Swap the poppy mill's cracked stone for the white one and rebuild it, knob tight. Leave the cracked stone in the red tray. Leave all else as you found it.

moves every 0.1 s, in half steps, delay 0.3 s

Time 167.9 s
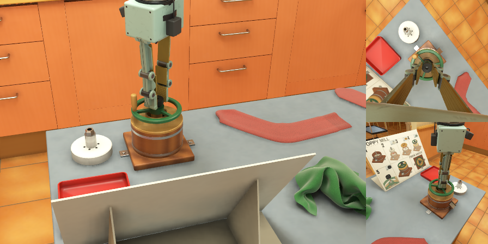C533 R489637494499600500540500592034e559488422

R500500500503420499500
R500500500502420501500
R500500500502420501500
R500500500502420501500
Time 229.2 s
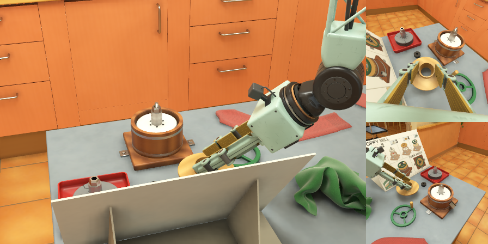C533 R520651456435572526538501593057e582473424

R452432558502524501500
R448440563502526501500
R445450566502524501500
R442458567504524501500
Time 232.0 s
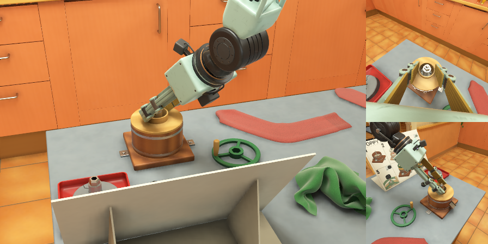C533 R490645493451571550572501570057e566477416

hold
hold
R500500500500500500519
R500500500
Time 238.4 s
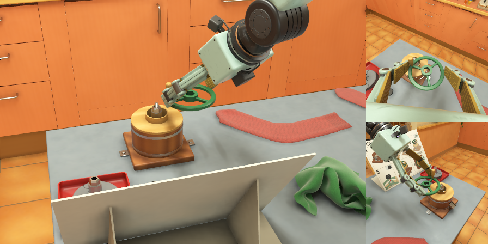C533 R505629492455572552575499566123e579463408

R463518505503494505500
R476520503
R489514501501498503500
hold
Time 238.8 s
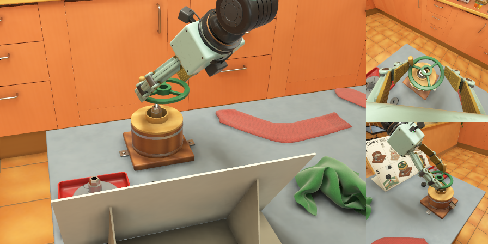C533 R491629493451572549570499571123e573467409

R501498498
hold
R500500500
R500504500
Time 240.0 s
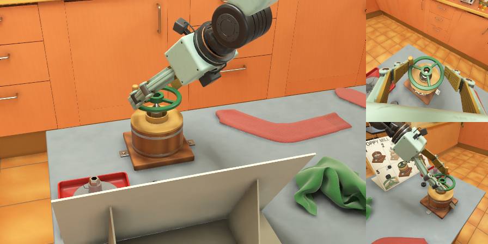C533 R489635494449571548569500573123e571471412

R500508500
R500508500
R501510498
R501510498
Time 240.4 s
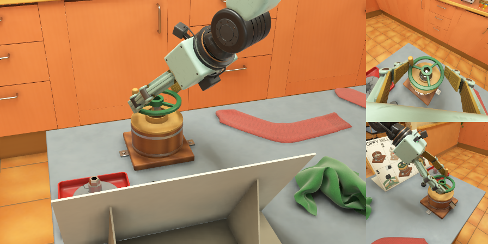C533 R489637494449571548569500573123e570472413

R502510501
R502510501
R500510500
R501510498
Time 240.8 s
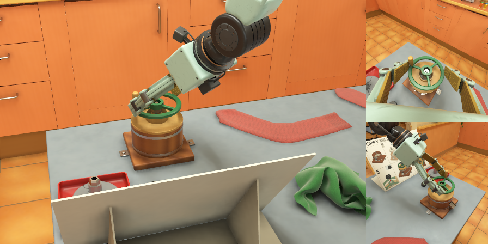C533 R489639493449571549569500573123e569474414

R500510500500500500521
hold
hold
hold
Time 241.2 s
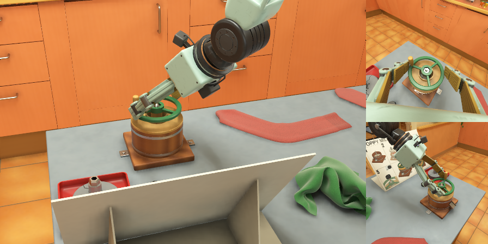C533 R489642494449571548569500573123e568475415

hold
hold
hold
hold
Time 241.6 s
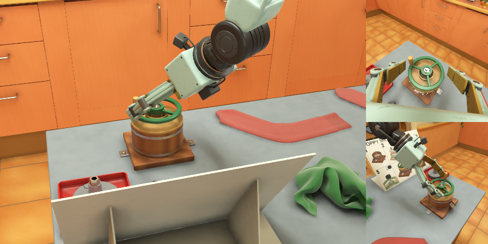C533 R489642494449571548569500573144e568475416

R500482500501498498500
R501462498501496496500
R502440494506492494500
R501430492510486489500
R499416479513478481500
R499412464512472475489
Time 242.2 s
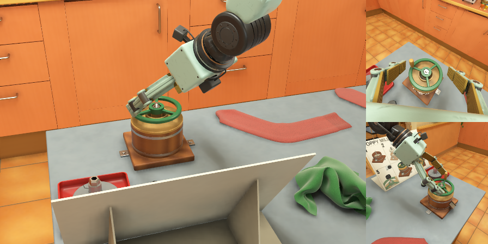C533 R489635493449571548566497575144e571470412

R501424446512466470500
R501446431509462465472
R501480420506458462500
R499510413502456461469
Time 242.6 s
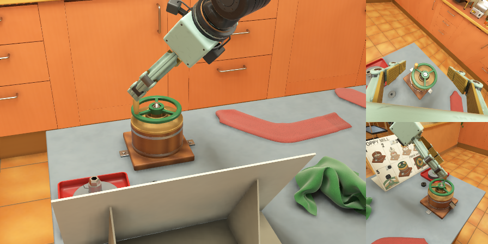C533 R489617486452575546547479585138e579457399

R500542422498454460500
R498562428495454458464
R496578436492452460500
R500584449490452461470
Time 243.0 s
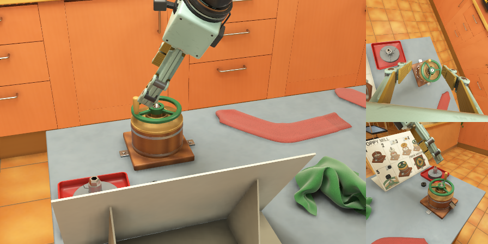C533 R490617469461585535510467594094e579453391

R501590458487452462500
R501594465486452464483
R501594471485456470500
R500588479485462476500
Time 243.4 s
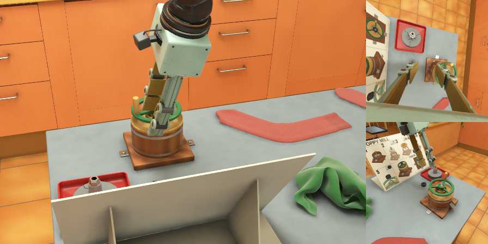C533 R490634458479596518467475591053e567462395

R500576487487472483500
R499562489489480488500
R501550492492486491500
R501542496494488494500
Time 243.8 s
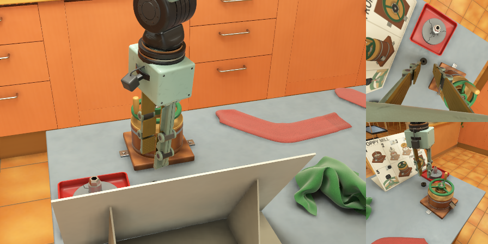C533 R490653453495600504439493579045e554477403

R501524498497494497500
hold
hold
hold
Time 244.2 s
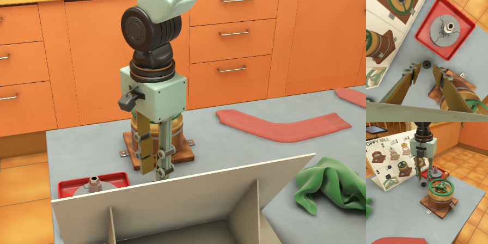C533 R490662452500600499432501574045e549485407

R502514501
R503526499502500501500
R500534500
R500532500
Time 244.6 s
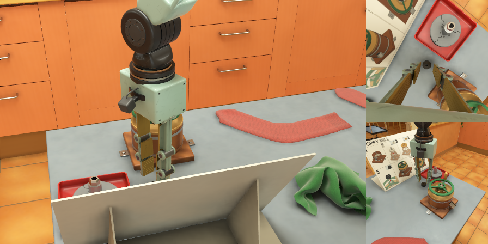C533 R490662452500600499433500574045e549485407

R500526500
R500518500
hold
R500502500
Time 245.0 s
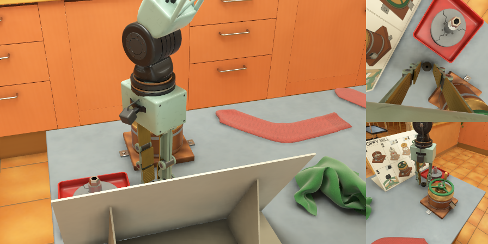C533 R490669452500600500433500574045e546490409

hold
R500500500500500500477
hold
hold
hold
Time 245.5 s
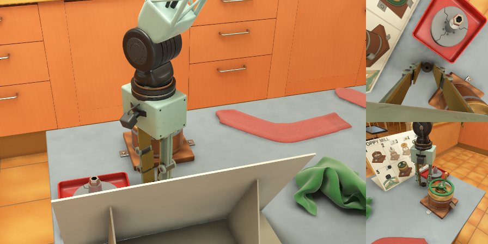C533 R490670452500600500433500574045e546490409

hold
hold
hold
hold
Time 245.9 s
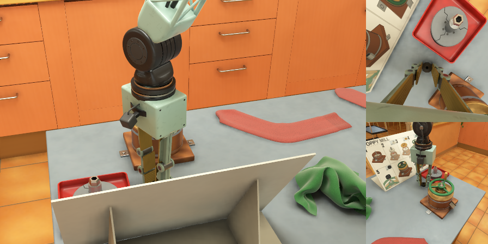C533 R490670452500600500433500574034e546490409

R500484500500498500500
R500464500500494500500
R501442504500486500500
R501432511500476500500
R501418517499464497500
R498410525499456497500
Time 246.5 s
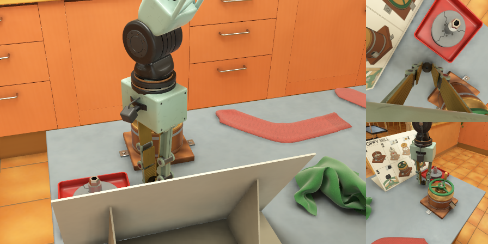C533 R490663452499600501429499570034e549485407

R500406534499450497500
R497408541500446500500
R498414546500444500500
R498416552501442498500
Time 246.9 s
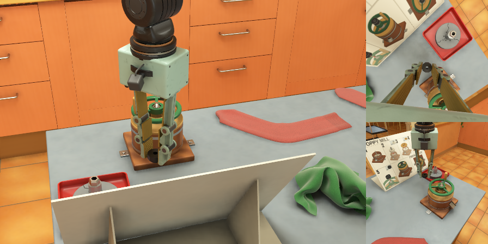C533 R490644457499600500410499544034e556476404

R499422563501442498500
R496432570501444498500
R496450577500448500500
R497472581500454500500
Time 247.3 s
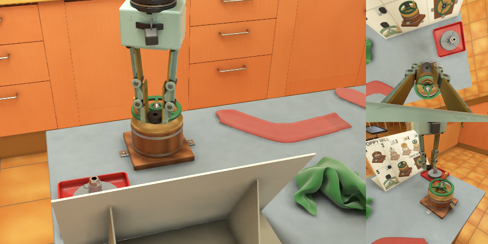C533 R490626468499600500400499502034e563472405

R498506577502462501500
R497532566502468501500
R498546552504474501500
R498548537504480501500
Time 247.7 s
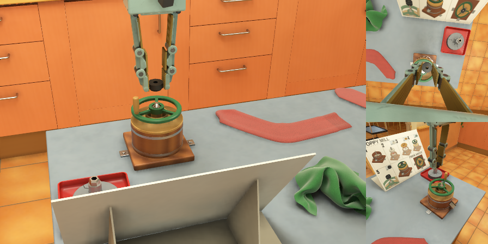C533 R490619484500600499405499468034e563477413

R499544523504486501500
R499534515504490501500
R500518506
R499506502
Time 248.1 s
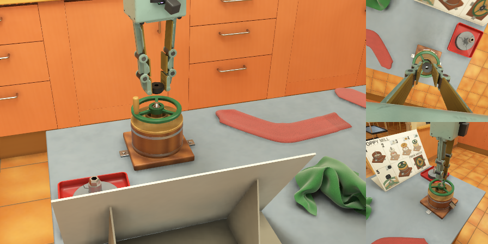C533 R489628493500600499412499453034e561485420

hold
hold
R498508499
R497516501498500499500
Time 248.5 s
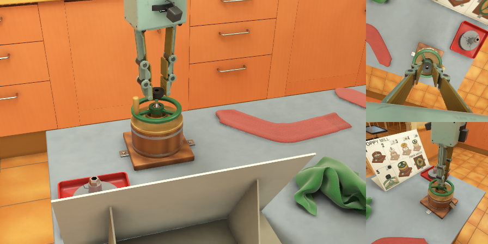C533 R489631494499600500413500451034e560486421

R497520501
R500518500
R500514500
R500514500
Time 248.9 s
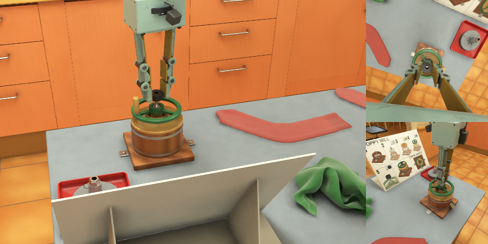C533 R489634494500600499413500451034e559488422

hold
hold
hold
hold
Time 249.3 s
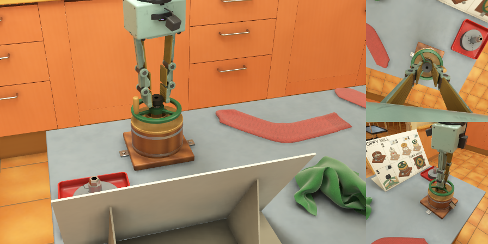C533 R489636494500600500413500451034e559489422

R500504500500534500500
R500504500500568500500
R500504500500582500500
R501504498500582500500
R501504498500582500500
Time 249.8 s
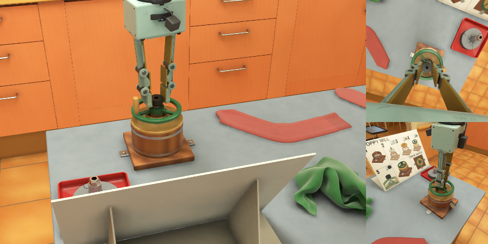C533 R489636494500600500406500467034e559489422

R499504497500582500500
R499504497500582500500
R499504497498582499500
R498504499498582499500
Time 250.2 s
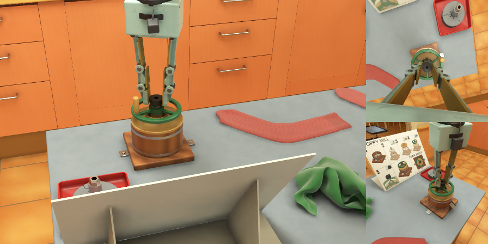C533 R489636494500600500404500527034e559488422

R498504499500582500500
R498504499500582500500
R498504499497582501500
R498504499499582502500
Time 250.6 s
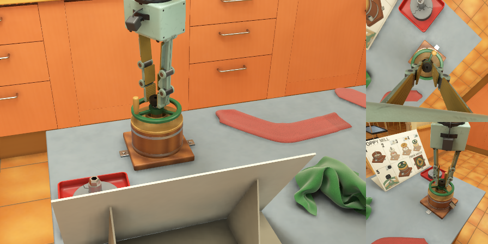C533 R489636494500600500437500578034e559488422

R498504499500584500500
R498504499498584499500
R498504499500582500500
R498504499499580502500
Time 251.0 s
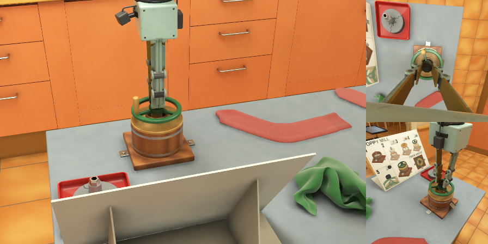C533 R489636494500600500494500600034e559488422

R498504499499582502500
R498502499500584500500
R498502499500582500500
R498502499499582502500
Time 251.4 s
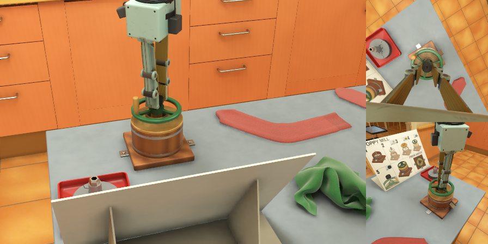C533 R489636494500600500552500585034e559488422

R500502500499582502500
R500502500498582499500
R500502500498582499500
R500502500499582502500
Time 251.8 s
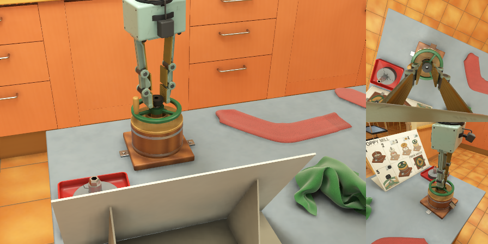C533 R489636494500600500592500538034e559488422

R500502500500580500500
R500502500500580500500
R500502500499580502500
R500502500500580500500
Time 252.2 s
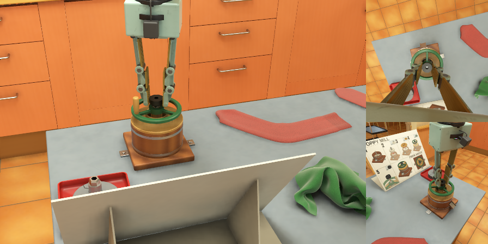C533 R489636494500600500597500478034e559489422

R500502500500580500500
R500502500500582500500
R500502500499582502500
R500502500500580500500
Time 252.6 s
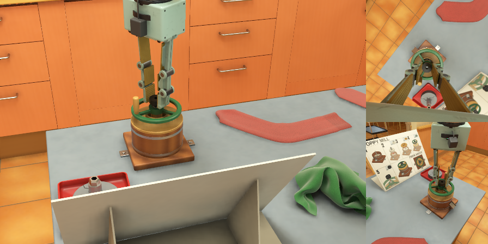C533 R489636494500600500567500426034e559489422

R500502500500580500500
R500502500500580500500
R500502500500582500500
R500502500500582500500
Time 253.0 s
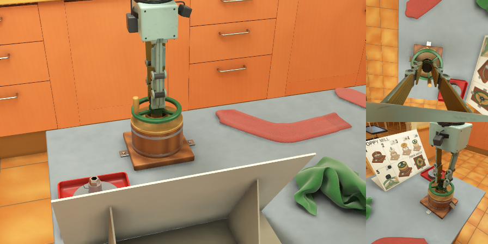C533 R489636494500600500512500401034e559489422

R501502498500558500500
R501502498500526500500
hold
hold
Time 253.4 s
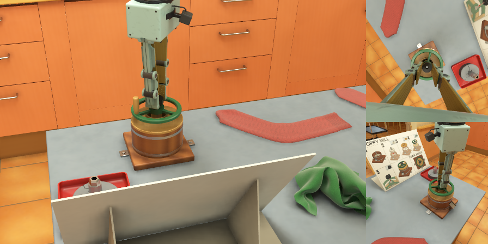C533 R489636494500600500454500411034e559489422

R500500500500500500500
hold
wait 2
R500500500500500500510
R500500500500500500508
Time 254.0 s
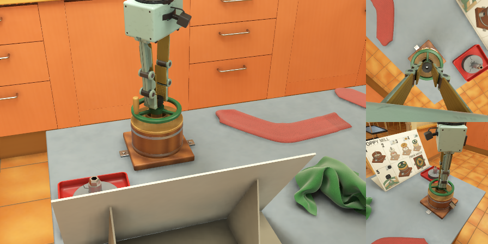C533 R489636494500600500448500415034e559489422

hold
hold
R500500500500496500500
R500500500498472499500
R500500500498444499500
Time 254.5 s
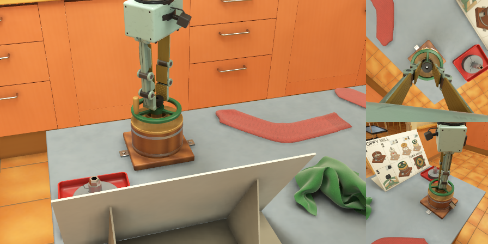C533 R489636494500600500448500415042e559489422

R500500500500430500500
R501500498500424500500
R501500498500422500500
R500500500500422500500
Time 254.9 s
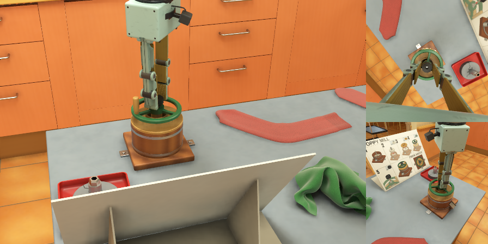C533 R489636494500600500474500403042e559489422

R500500500499420502500
R499500502499420502500
R500500500500422500500
R500500500500422500500
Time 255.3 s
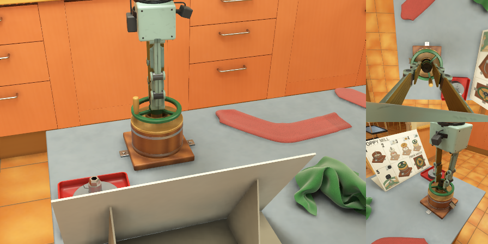C533 R489636494500600500532500405042e559489422

R500500500500420500500
R500500500500420500500
R498500499500420500500
R500500500500422500500
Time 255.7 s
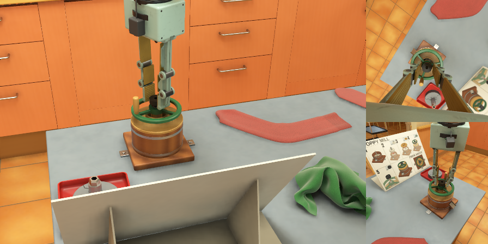C533 R489636494500600499580500440042e559489422

R502500501500422500500
R500500500500420500500
R500500500500420500500
R500502500500422500500
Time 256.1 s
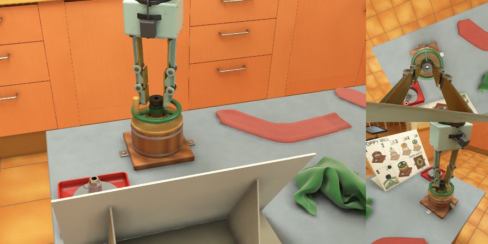C533 R489636494500600499600500497042e559489422

R500500500500422500500
R500500500499422502500
R500500500499422502500
R500500500502422501500
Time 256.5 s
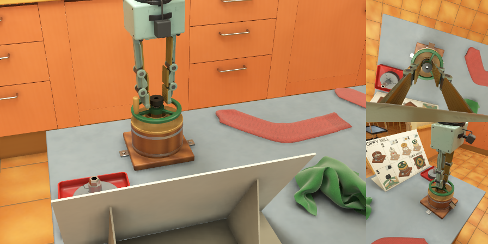C533 R489636494500600499584500554042e559489422

R500500500502420501500
R500500500500420500500
R500500500500420500500
R500500500500422500500
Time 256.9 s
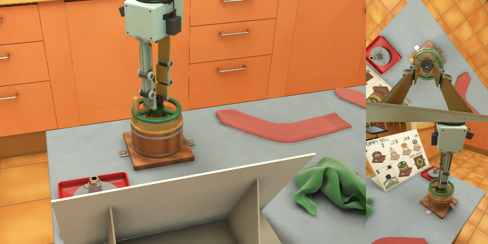C533 R489636494500600500538500592042e559489422

R500498500500422500500
R500500500500422500500
R500500500500420500500
R500500500500420500500
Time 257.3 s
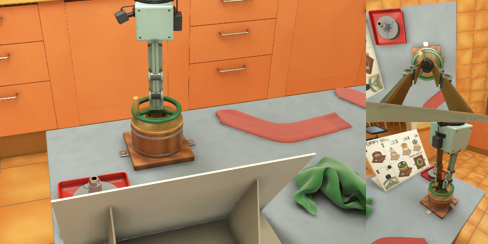C533 R489636494500600500479500598042e559489422

R500500500500422500500
R500500500500422500500
R500500500500422500500
R500502500500422500500
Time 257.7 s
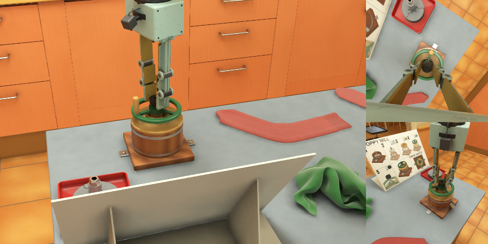C533 R489636494500600499427501568042e559489422

R500502500499420502500
R500500500499420502500
R500500500502420501500
R500500500502430501480
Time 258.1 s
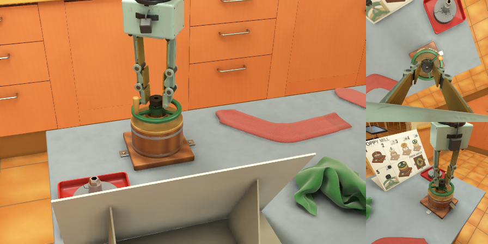C533 R489636494500600499401500515042e559489423

R500500500500462500500
hold
hold
hold
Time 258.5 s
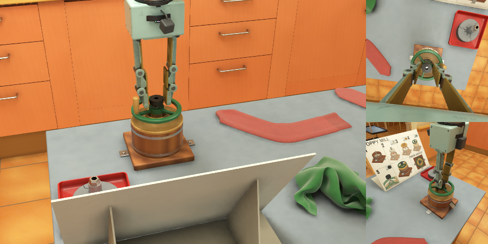C533 R489636494500600500408500462040e559489422

R500498500500500500500
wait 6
R500496500500534500500
R500498500500568500500
R500498500500580500500
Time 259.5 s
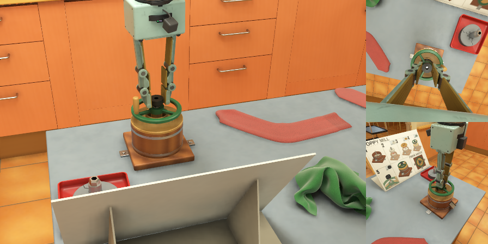C533 R489636494500600500408500461034e559489422

R500498500500578500500
R500498500500578500500
R500496500500580500500
R500496500500580500500
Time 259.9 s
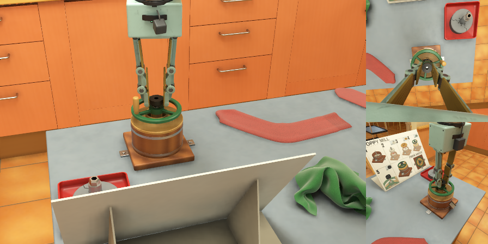C533 R489636494500600500400500507034e559489422

R500496500500578500500
R500498500500580500500
R500498500498580499500
R500498500500578500500
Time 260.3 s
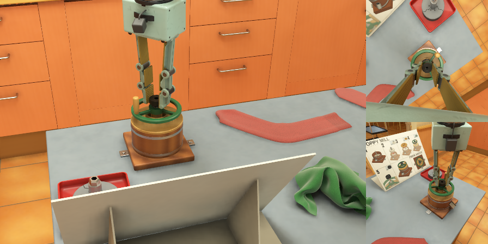C533 R489636494500600500422500563034e559489422

R500498500500578500500
R500498500498580499500
R500498500500580500500
R500498500500580500500
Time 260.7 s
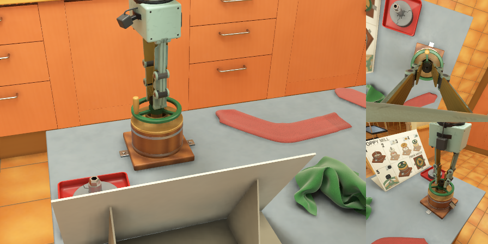C533 R489636494500600500471500596034e559489422

R500496500498578499500
R500496500500578500500
R500496500500580500500
R500496500500580500500
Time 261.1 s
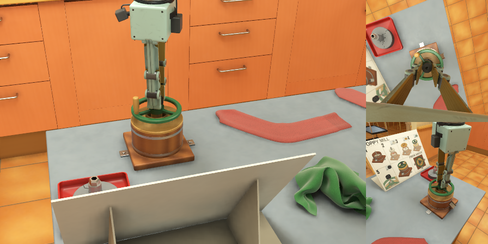C533 R489636494500600500531500595034e559489422

R500496500500578500500
R501496498500580500500
R500496500500580500500
R500496500500578500500
